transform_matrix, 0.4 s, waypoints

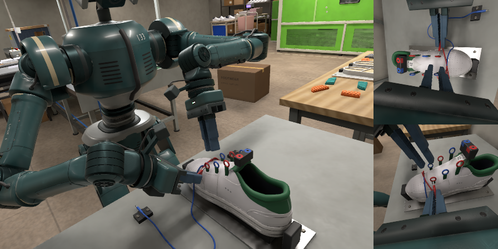R 479 -72 101, 12 82 -57, 99 -5 14, 4. L 469 -1 148, 41 -21 -89, -88 17 -45, 15. Base. Camera 822 -339 447, -71 55 -44, 65 76 -11
right matrix: -0.085 0.989 0.118 0.479 0.577 -0.048 0.815 -0.072 0.812 0.137 -0.567 0.101; gripper: 0.004
left matrix: -0.245 -0.879 0.409 0.469 -0.962 0.169 -0.214 -0.001 0.119 -0.446 -0.887 0.148; gripper: 0.015
base: 0.000 0.000 0.000

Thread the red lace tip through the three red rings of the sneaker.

right matrix: -0.081 0.989 0.126 0.480 0.571 -0.058 0.819 -0.064 0.817 0.139 -0.560 0.104; gripper: 0.000
left matrix: -0.244 -0.879 0.410 0.473 -0.962 0.167 -0.214 -0.007 0.120 -0.446 -0.887 0.137
